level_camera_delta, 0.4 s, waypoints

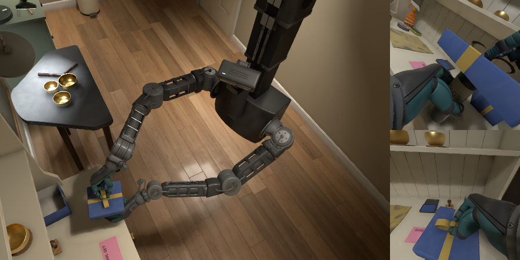R -273 1163 460, 12 86 -49, -97 0 -25, 4, tips 16 32 124, 17 58 126, 6 45 63, -10 43 56. L -274 1291 457, -93 34 16, 18 0 98, 45, tips 15 -16 124, 21 -75 125, 4 -77 125, -13 -77 122. Base. Camera 1379, 8 82 57, 100 -9 0

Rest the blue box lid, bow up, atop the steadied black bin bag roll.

R500504500500500500496t502512496i501488496m500500500r500500500 L500500500500500500485t501487498i500507499m500503500r500502499 B500500500
